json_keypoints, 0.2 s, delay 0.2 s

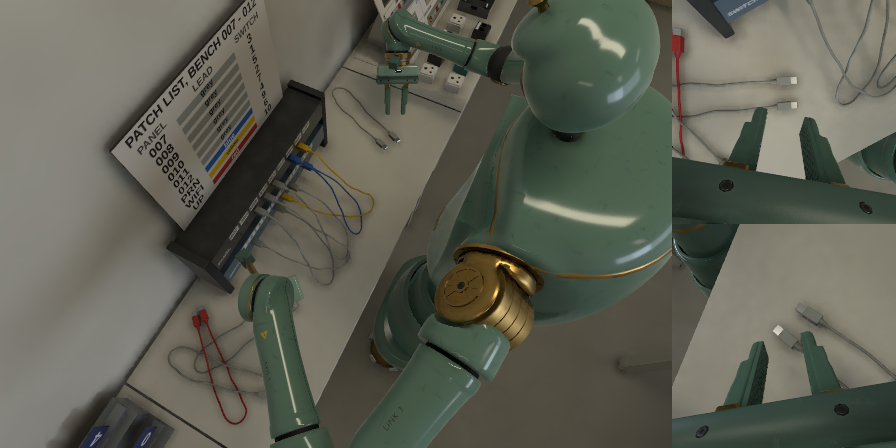R 386 -308 89, -30 56 -77, 88 47 -1, 33. L 387 322 179, 22 -19 -96, -65 -76 0, 33. Base. Camera 165 437 998, 21 -35 -91, -88 -47 -2
{"right": {"points": [422.1, -375.0, 182.4, 362.7, -320.6, 89.6, 409.2, -295.8, 89.3]}, "left": {"points": [360.2, 344.4, 293.3, 370.0, 301.8, 178.5, 404.4, 341.7, 178.7]}, "base": [0.0, 0.0, 0.000]}

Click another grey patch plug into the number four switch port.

{"right": {"points": [448.2, -360.1, 145.8, 370.8, -317.5, 60.5, 409.0, -281.2, 60.2]}, "left": {"points": [356.4, 361.7, 291.5, 358.1, 323.4, 174.8, 395.5, 360.6, 175.0]}}
